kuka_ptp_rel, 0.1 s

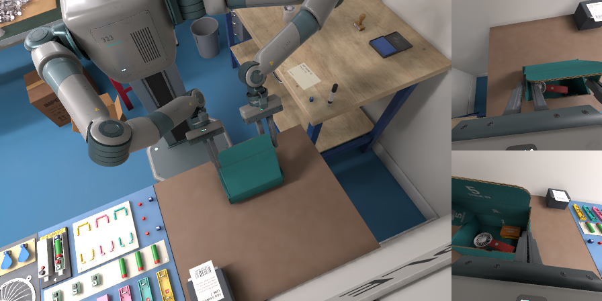R joints 89 -12 -122 115 36 -101 138, 531 117 108, 81 0 -58, -1 -100 -1, 2. L joints 103 63 -122 138 44 -67 88, 538 311 150, 53 0 -85, 1 -100 0, 22. Torso joints 735. Base. Camera 945 94 999, -47 7 -88, 36 92 -12

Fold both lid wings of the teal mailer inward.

R: PTP_REL {A1 -0.04, A2 -0.01, A3 -0.04, A4 -0.10, A5 -0.03, A6 0.08, A7 -0.03}
R: GRIP(4.0)
L: PTP_REL {A1 3.63, A2 2.79, A3 -0.66, A4 -1.44, A5 5.55, A6 1.41, A7 -10.72}
L: GRIP(25.1)
